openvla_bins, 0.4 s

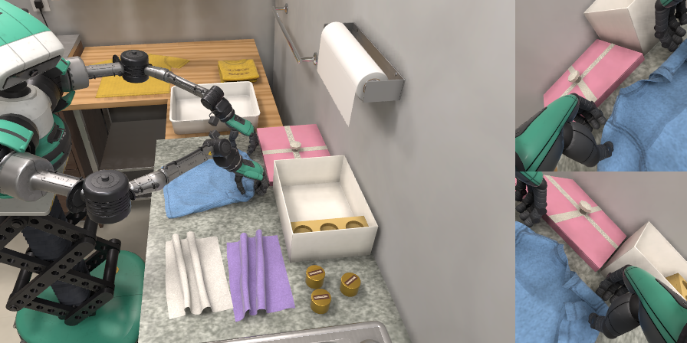R -24 55 1278, -3 77 64, 94 -20 28, 30, tips 15 24 124, 21 69 125, 4 69 125, -12 70 122, -27 72 109. L -53 -75 1443, -4 77 63, -100 -8 3, 30, tips 15 -24 124, 21 -69 125, 4 -69 125, -12 -69 121, -28 -71 109. Base. Camera 890, 0 -77 -64

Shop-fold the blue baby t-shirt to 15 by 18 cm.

129 127 128 129 131 125 78 128 128 128 128 128 128 128 128 128 128 128 128 128 128 128 130 128 129 128 131 125 80 128 128 128 128 128 128 128 128 128 128 128 128 128 128 128 128 128 128
